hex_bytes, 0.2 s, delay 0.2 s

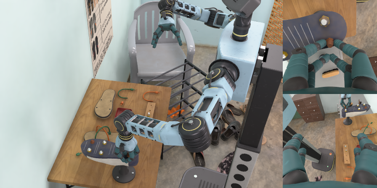R 127 923 1419, -1 51 -86, -97 19 13, 112, tips 19 -66 131, 19 66 131, -19 66 131, -19 -66 131. L -59 1162 905, 0 100 0, 92 0 -39, 13, tips 19 14 131, 19 -15 130, -19 -6 130, -19 6 131. Base. Camera 1341, 0 66 75, 100 0 0

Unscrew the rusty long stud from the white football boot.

7FE7FB7FD8008008000008008008008008008008008008008008008008068387FF8068054D2FFF7FF8168158007EA8248007F481C80080D81C800800800
